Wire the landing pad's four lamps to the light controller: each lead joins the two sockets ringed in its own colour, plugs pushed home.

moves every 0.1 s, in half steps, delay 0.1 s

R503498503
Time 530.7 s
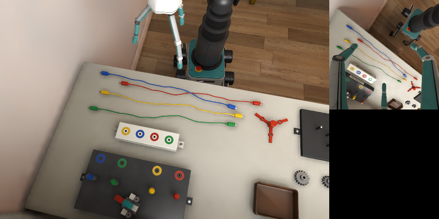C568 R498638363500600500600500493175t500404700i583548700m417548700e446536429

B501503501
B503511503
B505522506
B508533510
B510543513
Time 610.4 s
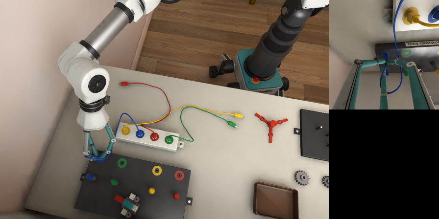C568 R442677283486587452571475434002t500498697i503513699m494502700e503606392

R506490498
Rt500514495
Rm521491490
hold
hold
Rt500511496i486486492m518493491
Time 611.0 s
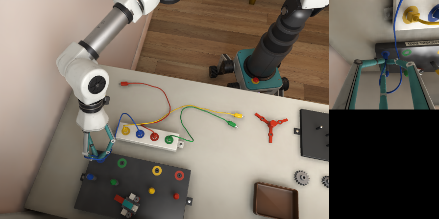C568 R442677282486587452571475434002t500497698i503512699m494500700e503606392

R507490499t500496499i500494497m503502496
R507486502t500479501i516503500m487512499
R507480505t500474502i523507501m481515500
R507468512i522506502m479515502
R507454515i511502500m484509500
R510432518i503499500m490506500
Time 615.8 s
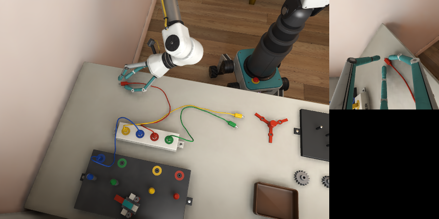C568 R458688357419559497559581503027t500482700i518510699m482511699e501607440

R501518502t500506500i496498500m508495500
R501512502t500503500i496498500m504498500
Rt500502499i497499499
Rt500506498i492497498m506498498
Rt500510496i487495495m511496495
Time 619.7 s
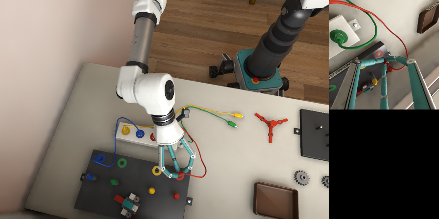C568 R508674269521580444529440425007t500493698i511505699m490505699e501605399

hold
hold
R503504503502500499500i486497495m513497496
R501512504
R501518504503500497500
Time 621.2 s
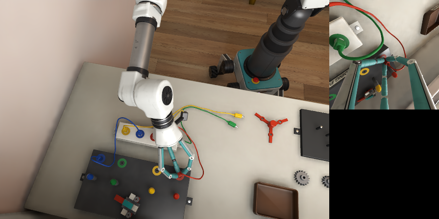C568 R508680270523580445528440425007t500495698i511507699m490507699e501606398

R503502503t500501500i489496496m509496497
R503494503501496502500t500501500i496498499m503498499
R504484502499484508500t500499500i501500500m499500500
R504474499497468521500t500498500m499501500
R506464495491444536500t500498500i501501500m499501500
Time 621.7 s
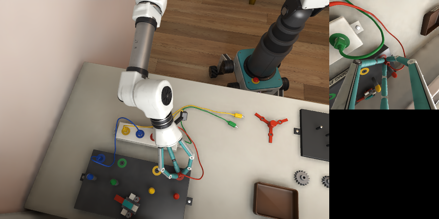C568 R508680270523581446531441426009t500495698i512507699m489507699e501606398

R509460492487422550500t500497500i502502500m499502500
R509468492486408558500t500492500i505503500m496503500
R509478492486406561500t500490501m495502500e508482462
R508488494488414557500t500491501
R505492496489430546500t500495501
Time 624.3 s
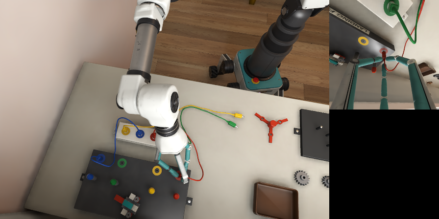C568 R509675267520587454596475493013t500487699i511506699m488507699e504602390

R499500506t500504500i496498500m503498500
R499502506t500504500i500499500m503498500
R498506504t500505500m503498500
R498510504t500505500m504498500
R498516504501500502500t500505500i501498500
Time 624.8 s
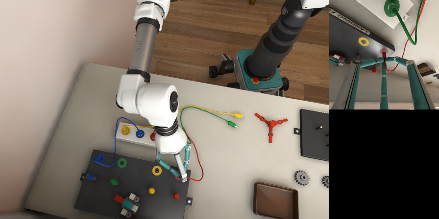C568 R509675267520586454596475494006t500493699i508507700m492505699e503602390

R498522504t500505500m500499500
R498526504t500504500
R495532504t500499500i499493499m502498499
R495532504t500504498i492487496m510493496
R493532504t500509496i485482493m518488492
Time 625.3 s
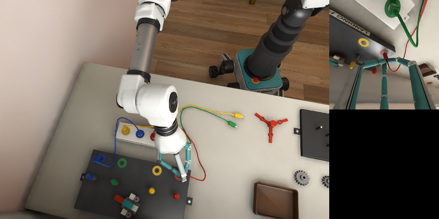C568 R509676268520586453596474494005t500500699i508514700m492506700e504603390

Rt500512495i482478491m521486490
hold
hold
hold
R491526508
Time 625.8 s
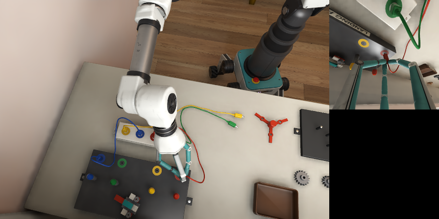C568 R509677267520586453596474494006t500502697i506517699m493506700e504603389

R486526509
R485526510
R483528511
R486530511
R490532510
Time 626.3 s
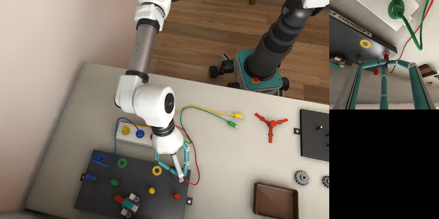C568 R507677267520586453596474494006t500502697i502517698m492504700e504603390

hold
hold
R503512500
R509500498
R513494497
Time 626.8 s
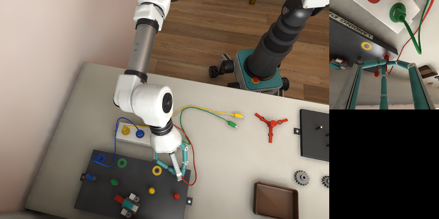C568 R506678268520586453596474494006t500502696i500518698m492503699e503603390

R513490497
R512490498
hold
hold
hold
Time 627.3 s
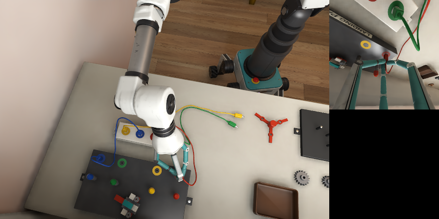C568 R507677268519587455597475493002t500499697i501515698m493501699e504603390

R507492499t500510496i489487493m517493492
R507490499t500495500i502495498m503502497
R506488501t500477502i517504501m487511500
R504486502t500472502i522507502m482514500
R501480507499504496500i522503502m482512502
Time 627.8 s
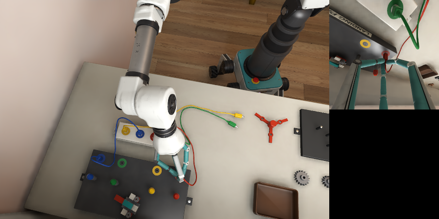C568 R508677267519587454597475493009t500491698i506512698m491504698e504603390

R499470511498508491500i512499500m491505500
R496446517496514483500i505497500
R496424527497522474500i500499500
R511410548497530461500
R535412570499536452500
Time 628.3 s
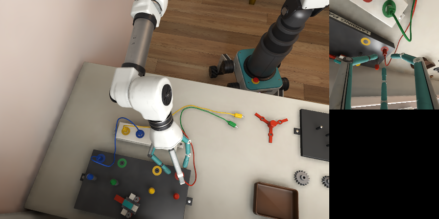C568 R507669269523584451593467487048t500470699i527515699m474515699e502603394

R566444589504538445500
R589480598508538441500e490546604
R606514599514536442500
R612532597518534441500
R613544596524532441500
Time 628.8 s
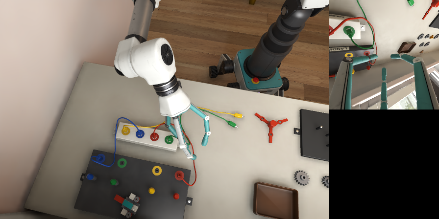C568 R521658286539574445567436462047t500470699i526515700m474515699e499611416

R611554593530532442500e507530575
R606562587534530443500e508524563
R600568580538528445500e508518550
R589570569540526448500e506510532
R573568557544526450500
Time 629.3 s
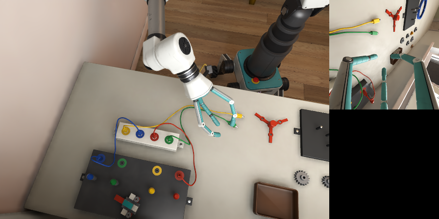C568 R545670305555565448524428435047t500470699i526515700m474515699e501616432

R553562542548526455500e495482488
R536554527549524459500e490464466
R521542516543520470500e491460461
R511528507532516479500
R507514505518508487500
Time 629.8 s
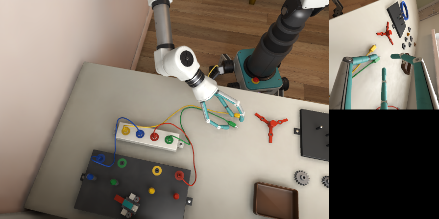C568 R557683314567561458489452413047t500470699i526515700m474515699e500612431

hold
hold
R501498502e499492496
hold
hold
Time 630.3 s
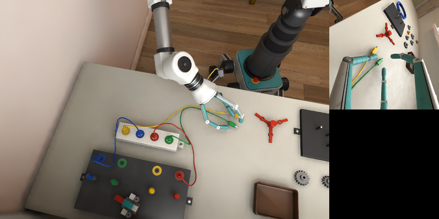C568 R558685315569560460484460410047t500470699i526515700m474515699e500610428

hold
hold
R503508503500506500500t500505500i495497500m504498500
R503520503500510500500t500511500i490495500m509495500
R503526503502512499500t500512500i490494500m510495500e500492500
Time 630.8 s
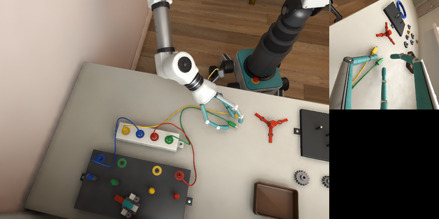C568 R558686314569560459482460410041t500473699i523513700m476514699e499610428

R503524503t500512500i489494500m510495500
R503516503t500506500i491495500m510495500
R503510503t500505500i496497500m503498500
R501504502498502501500t500504500i497498500m503498500
Rt500503499i496498498m503497499
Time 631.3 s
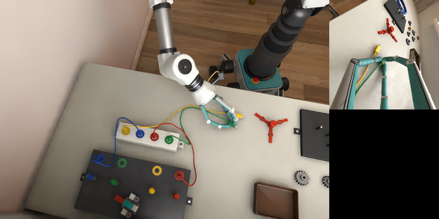C568 R558691315567560457478461411012t500487700i510505700m488508699e499609427

Rt500506497i491495496m509493496
R501498502501500502500t500508496i490494495m511492495
Rt500508497
Rt500508498i492496497m510491496
hold
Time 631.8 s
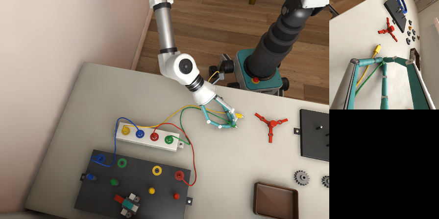C568 R558691314566561456478460411007t500489698i505503697m490508699e499609428

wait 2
R501486502497500503500
R500470503491500505500
R496442501482498513500t500507498i495498499m508491497
R487416500474496519500t500505498i497499499m506492497
R471390493465494529500
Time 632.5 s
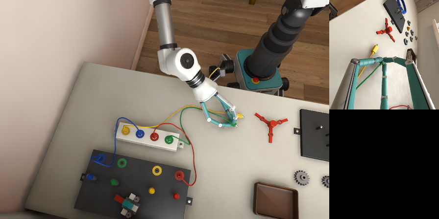C568 R557685314564561453480454414007t500489699i504503698m490507699e500608431

R452376486458494540500i497499499e511490566
R430374478456494547500e512492555
R413382471457492554500e510496541
R400398464462490558500e505494522
R389410460465490561500e502494509
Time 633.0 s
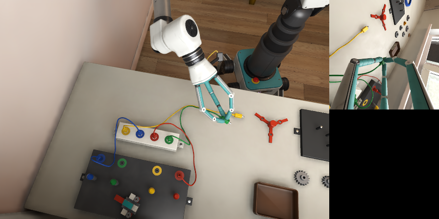C568 R542661309547562437504427431007t500488699i505503698m489507699e502605443

R381422456470490564500e498494494
R376436454474492566500e496494485
R372450453481490568500e493494470
R370462449487490568500e491494461
R367474449493488570500e489496446
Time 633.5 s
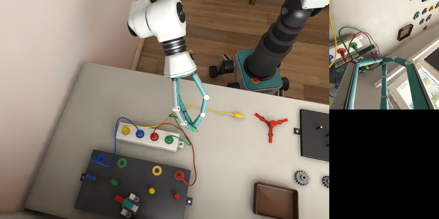C568 R514647298521565427545427448007t500488699i505503698m489507699e502603441

R366488448498488572500t500507498m508491496
R366506448505488571500t500508497i495498498m509490495
R369522448511486569500t500509497i494497498m511490495
R375542450516484567500
R386564454522484567500m510490495
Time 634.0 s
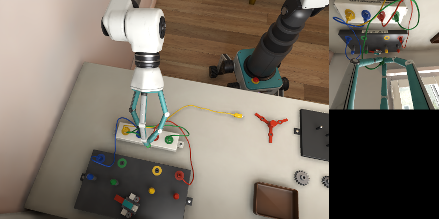C568 R483648287494570429580461455006t500489699i504503698m489507699e499602429

R407582460528482565500i495498498
R430592469533480561500
R457590479539478556500
R479578487542478551500
R494556492538482539500
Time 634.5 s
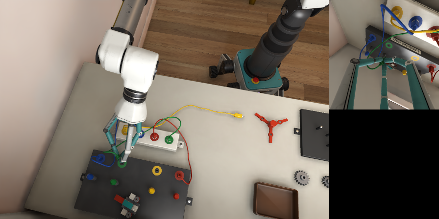C568 R464667280471577444593511466006t500489699i504503698m489507699e499603411

R500536497529486525500
R501516502517492514500t499506499i500501500m506492497
hold
R503500503503500503500m508491496
R504498502i499499500
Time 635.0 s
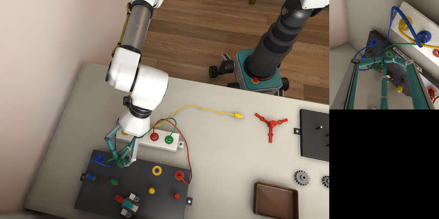C568 R462674280463581454593530477007t500488699i505503698m489507699e500605402

hold
R504496502
hold
R505500503500500503500
R507510505499500508500
R508518504498500510500
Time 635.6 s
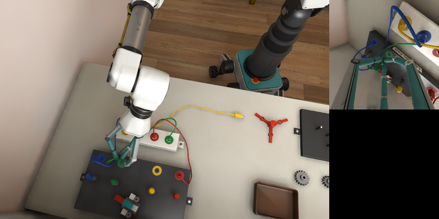C568 R463674280462580454592531477007t500488699i505503698m489507699e501605402

R507520505498500510500
R505518503
R505516503
R504514502
R503514503
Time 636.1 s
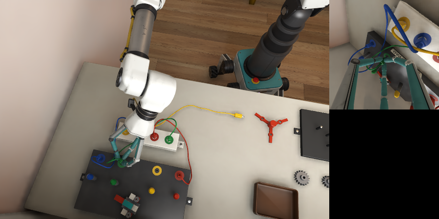C568 R463678280458578453591535477007t500488699i505503698m489507699e500605402

R503514503
R503516503t499508497i498500499
R501516502t499509497i497499499m509492496
Ri496499499m510491496
Rt499510497
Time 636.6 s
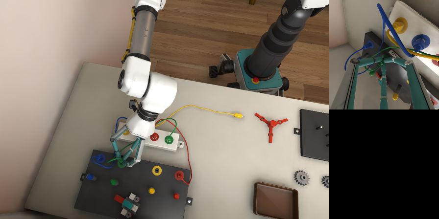C568 R463680280457577453590535476007t500488699i504502697m489505698e501605402

Rt499510497m510492496
Rt499510497i498499499
Rt499510497
Rt499507497i499499499m508494497
R501502502t500502499i499500500m503498499
R501494502502502499500t500499500i500501500m499500500
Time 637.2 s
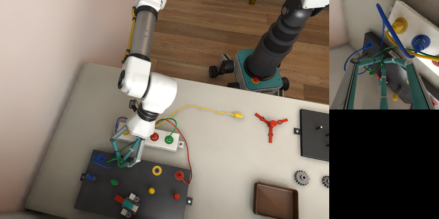C568 R463681280457577453590535476006t500487699i503502697m488505698e501605402

R499482498496514493500i501501500m499501500
R499472496489530481500t500498500i502501500m499501500
R496464493481554464500t500498500i503501500m498501500
R496462493473576449500t500494500i507504501m495502500
R494468492469590440500i510506501m495503500
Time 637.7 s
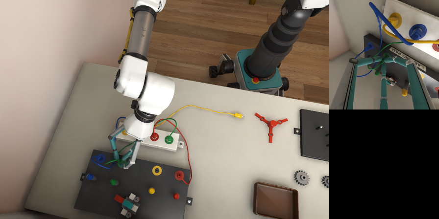C568 R462677279459580456587521456013t500484699i506503697m486507699e501605400

R494478492467594439500i509505501m498502500
R495486494471584446500i506503501
R497492497476568455500i503502501m501501501
R500494497484544472500
hold
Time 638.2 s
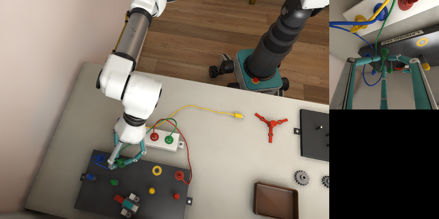C568 R461674278468586461545478413027t500480699i517510699m482510699e502606395

hold
hold
hold
R498498504t500504500i496498500m505497500
hold
R497498505t500504500i496498500m505497500
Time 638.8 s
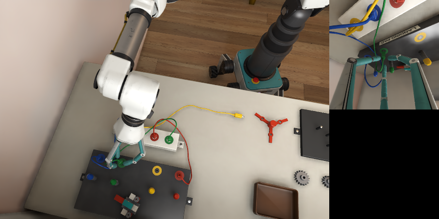C568 R461674277468587461539475411022t500482699i515509699m485509700e502606394

Rt500504501i496498501m505497500
Rt500504500i497498500m505497500
R504498502t500505500i496497500m505497500
Rt500506500i495497500m505497500
R506500501m505497500
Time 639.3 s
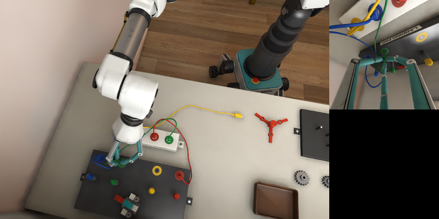C568 R461675278468587461539475411007t500489699i510506700m493504700e502606394

R506500501t500501500i499500500m505497500
R507504502t500503499i497498499m503498499
R505508503t500509497i490493496m510494495
R503512503t500515494i483489492m517490491
R501516504t500517493i478486489m521487489
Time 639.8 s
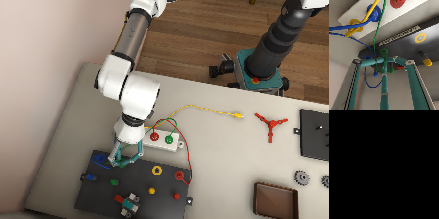C568 R461675278468586461539475412003t500492699i508506700m496504700e502606394

R498522504
R498526504i480484490
R498530504
R498532504
R500532503
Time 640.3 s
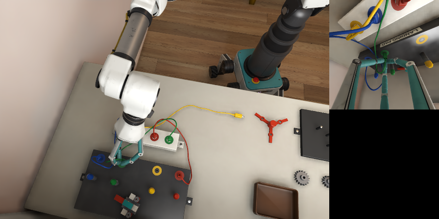C568 R461677279468586461539474412001t500495697i503511699m497504699e502607395

R501528502
hold
hold
R502512499
R502498499
